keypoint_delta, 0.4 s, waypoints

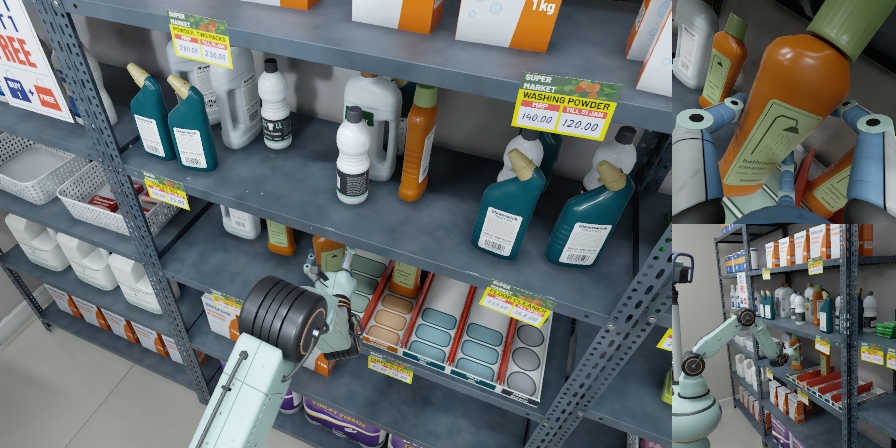R -8 876 817, -6 -1 100, 100 -1 6, 92, tips 0 -51 148, 41 36 146, -45 33 147. Base. Camera 1071, 0 69 72, 100 0 0

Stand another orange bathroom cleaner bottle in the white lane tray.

R531484466606502525568500454t500529495i490477499m504491500 B500500500
